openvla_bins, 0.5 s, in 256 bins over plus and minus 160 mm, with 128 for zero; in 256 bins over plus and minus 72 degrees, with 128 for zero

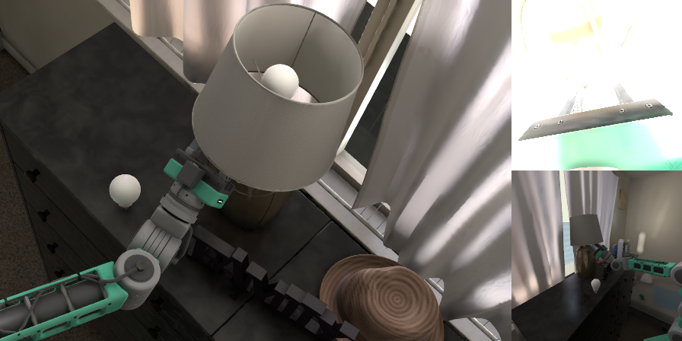R -31 -86 1156, 55 -83 -7, -75 -53 39, 55. Camera 1271, 16 -48 -87

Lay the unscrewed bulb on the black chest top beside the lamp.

124 105 121 132 138 119 66
